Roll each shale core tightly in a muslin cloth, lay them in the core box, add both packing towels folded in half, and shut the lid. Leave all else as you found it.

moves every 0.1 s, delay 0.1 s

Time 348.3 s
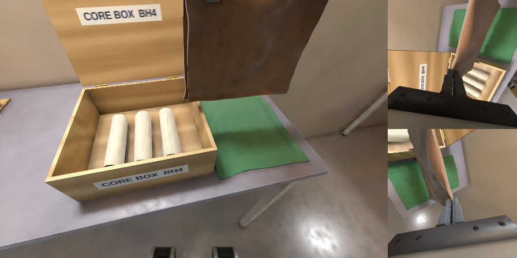C549 R549514337489582556485443581004e606513286 L507514329489582557515558420004e441483289 E500549

B502500561
B502500557
B502500552
B501500546
B501500541
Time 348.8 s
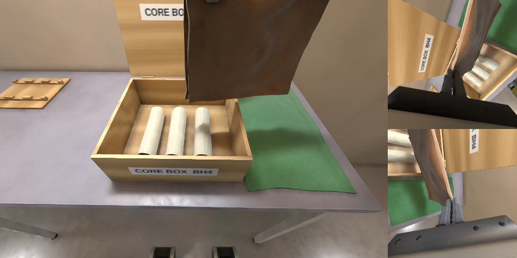C549 R549514337489582556485443581004e607513284 L507514329489582557515558420004e442483290 E500549

B501500535
R501500500 B501500529
L501500500 B501500524
B501500518
R501500499 B501500511
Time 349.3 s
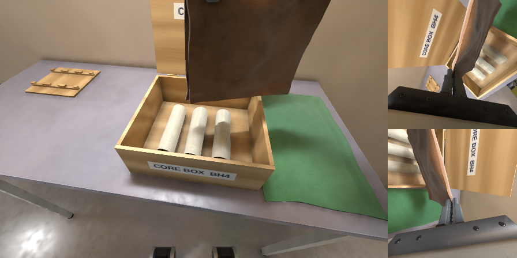C549 R550514337489582556485443581004e607513284 L507514329489582557515558420004e442483290 E500549

B500500505
hold
hold
hold
hold
